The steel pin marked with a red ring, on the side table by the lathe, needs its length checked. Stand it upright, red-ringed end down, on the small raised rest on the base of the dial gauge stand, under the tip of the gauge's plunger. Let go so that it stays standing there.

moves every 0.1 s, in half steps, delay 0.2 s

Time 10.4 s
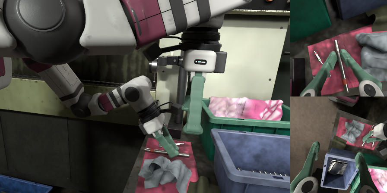C516 R524538340500600500514500599100e475499308 L526582383557582490482500402010e448560418

L501478502
L499466503
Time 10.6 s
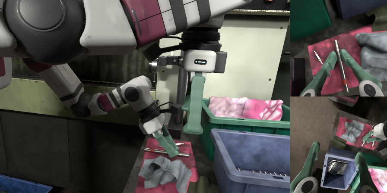C516 R524538340500600500514500599100e475499308 L526582383557582490482500402010e448560418

L499462503
L496468505
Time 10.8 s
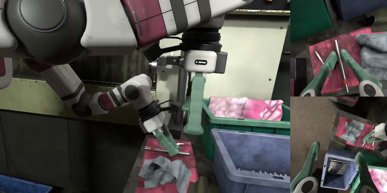C516 R524538340500600500514500599100e475499308 L526579383557582490482500402010e450558419

L498480504
L499492503
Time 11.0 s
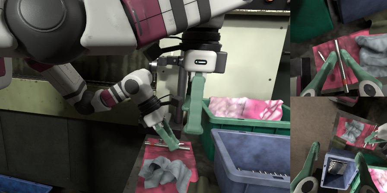C516 R524538340500600500514500599100e475499308 L526575383557582490482500402010e452557421

hold
hold
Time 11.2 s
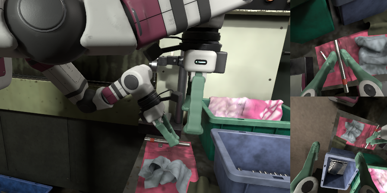C516 R524538340500600500514500599100e475499308 L526573384557582490482500402010e452556421

hold
L498496501498500497500
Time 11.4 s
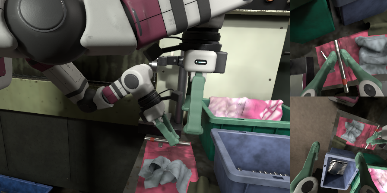C516 R524538340500600500514500599100e475499308 L526573384557582490482500402010e452556421

L498492501495502491500
L497488502494504485500
L496486505493506479500
